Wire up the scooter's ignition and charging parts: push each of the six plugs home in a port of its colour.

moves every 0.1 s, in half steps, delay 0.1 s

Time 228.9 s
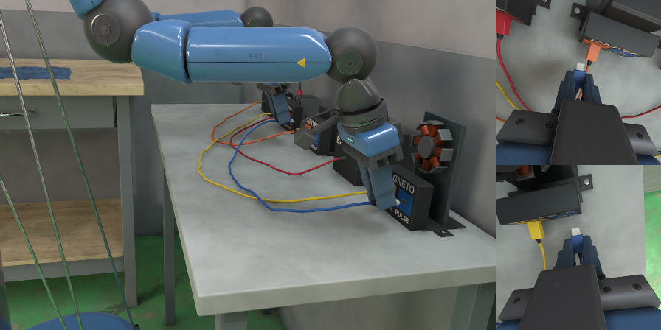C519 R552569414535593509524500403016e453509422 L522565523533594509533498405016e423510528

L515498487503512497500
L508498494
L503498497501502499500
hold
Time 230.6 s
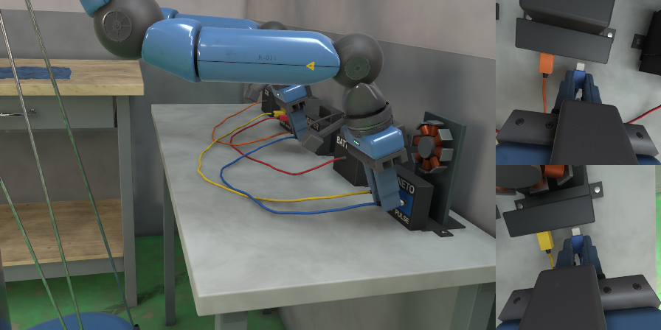C519 R556571419535593509524500403016e456507423 L533571511536593509525500403016e434505522

R514498502 L514498502
R520500505 L521498503
R530500506500500497500 L529500507
R537500507 L537500510
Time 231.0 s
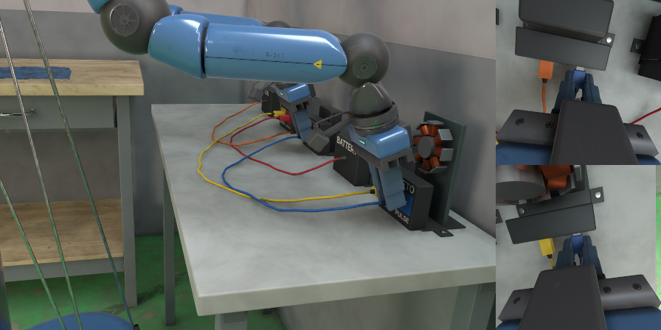C519 R558570419534594509524500403016e459506423 L534571511534593509525500403016e437503522

R543500509 L544500511
R546500509 L547500511
R543500509 L550500510
R540500507 L544500508
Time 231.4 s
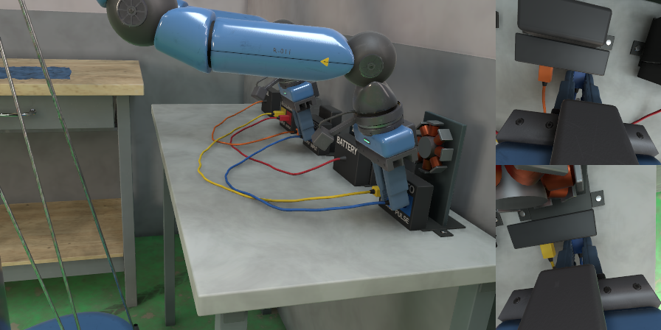C519 R559570420533594509524500403016e464503423 L535570512532594509525500403016e442499522

R536500505 L537500507
R529500504 L530500506
R523500505 L523500505
R516500504 L516500504
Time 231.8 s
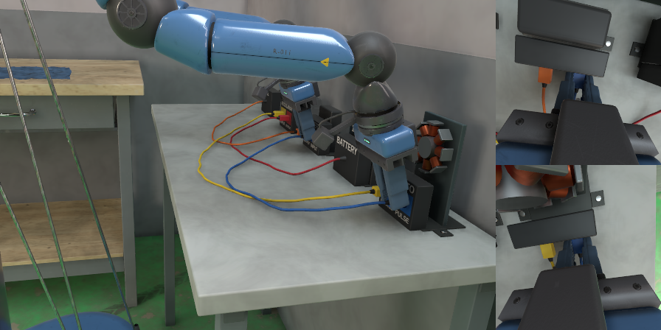C519 R559570420533594509524500403016e463504423 L536570512533594509525500403016e442500522

R511500502 L510500504
R509500502 L506500503
R504500501 L503500503
R501500501 L499500501
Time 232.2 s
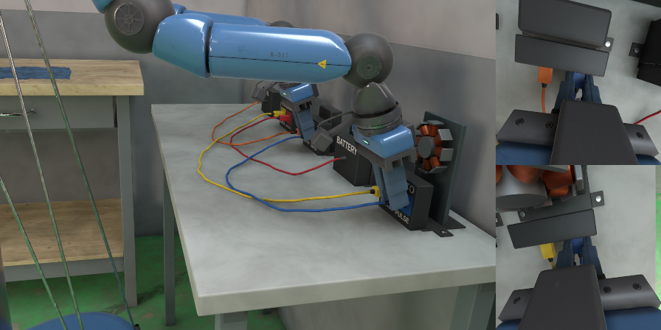C519 R559571420534594508524500403016e461505423 L536571512535593509525500403016e439502522

R497500500 L496500502
hold
L494500500500500500500
hold
hold
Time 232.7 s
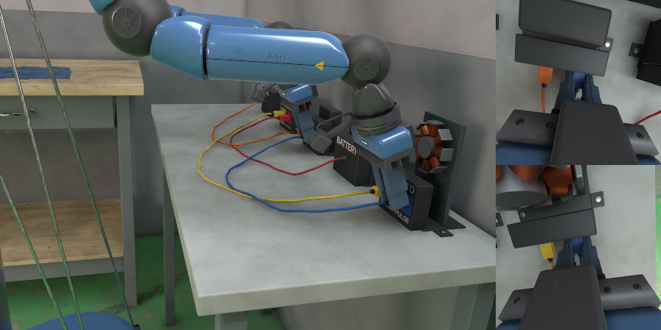C519 R559571420535593509524500403016e459506423 L536571512536593509525500403016e437503522

R496500499500500500514 L494500500501500501514
hold
hold
R497498500 L494498500499500501500
hold
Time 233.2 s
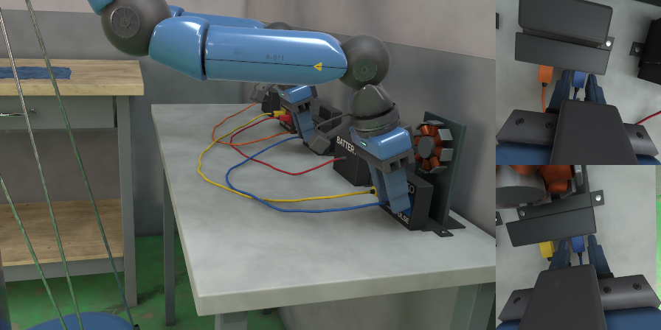C519 R558571419535593509524500403030e459506423 L535571512536593509525500403030e437503522

L500500500
R499496499 L499496499
R496486499 L496488499
R484472496499500501500 L484474496
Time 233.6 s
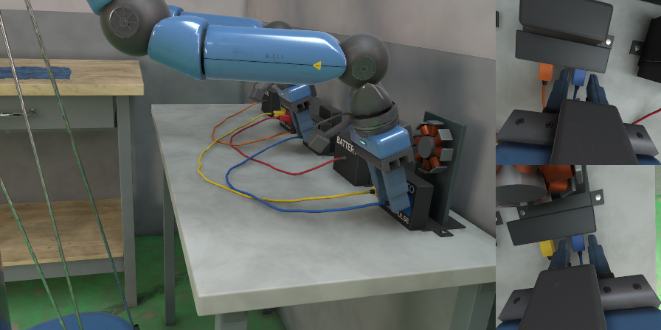C519 R558570419535593509524500403030e458507423 L535570511535593509525500403030e436503522

R471458493497500500500 L471458493497500500500
R454450488494500500540 L454450488492502500540
R436448484490502502540 L435448482487502502540
R430454482487502502540 L428456481483502504540
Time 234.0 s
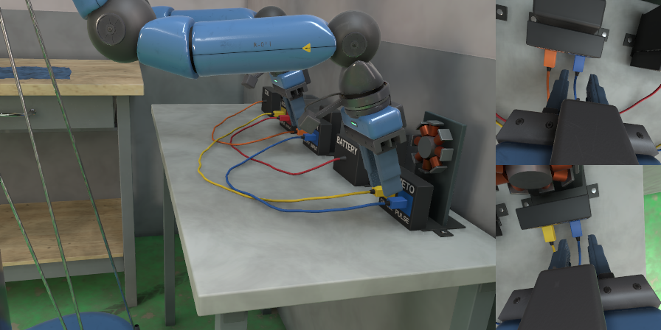C519 R552562417535593506524498403030e452509423 L529562510535593506524497403030e430507523

R434466483487502502540 L435466482483504504540
R450478487489502501540 L450476487487502502540
R470488491493502502537 L468486490493502502540
R486494495496500502500 L484494494496502502537
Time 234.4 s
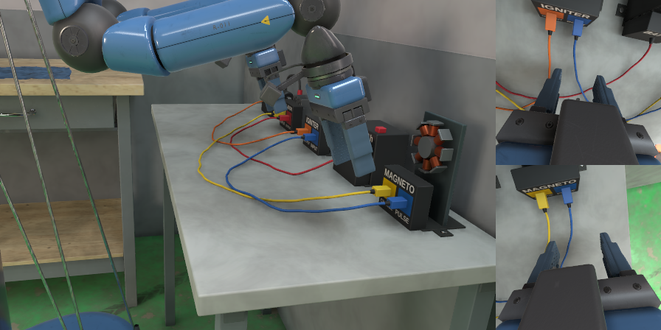C519 R538554414535594497522489403071e440514425 L515554506534594495522486404057e418512526

R494498497 L494498497
hold
L500500500
hold
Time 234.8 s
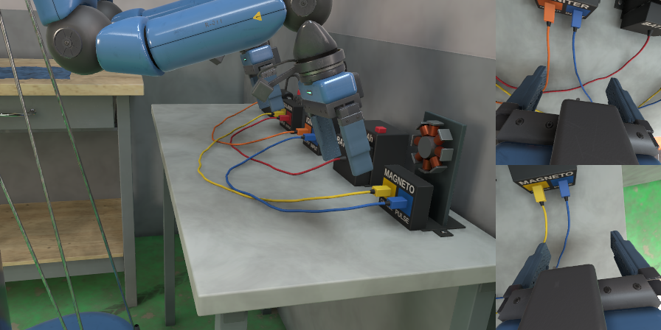C519 R536553413534594496522487403094e439514425 L513553505534594493522485404094e416513526

hold
hold
hold
hold
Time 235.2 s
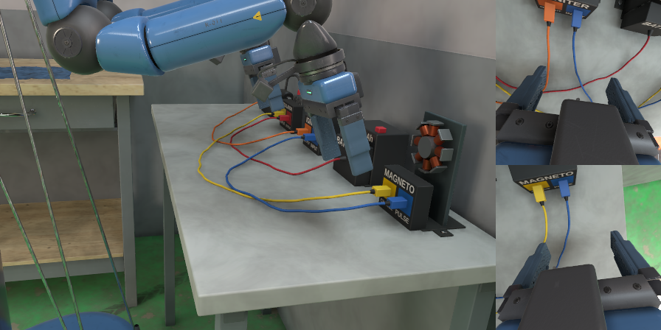C519 R536553413534594496522487403094e439514425 L513553505534594493522485404094e416512526

hold
hold
hold
hold
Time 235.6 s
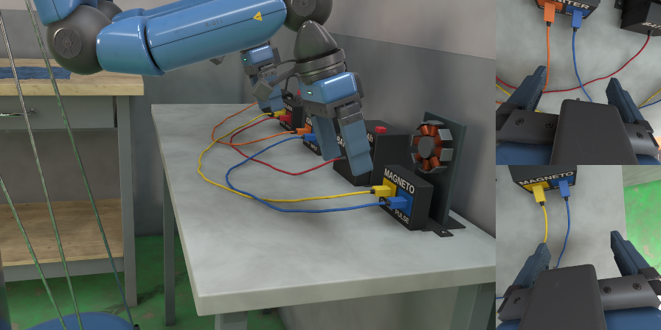C519 R536553413534594496522487403094e439514425 L513553505534594493522485404094e417512526

hold
hold
hold
hold
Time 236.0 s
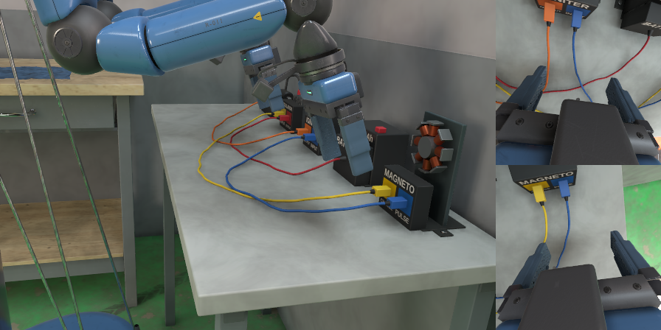C519 R536553413534594496522487403094e439514425 L513553505534594493522485404094e417512526

done
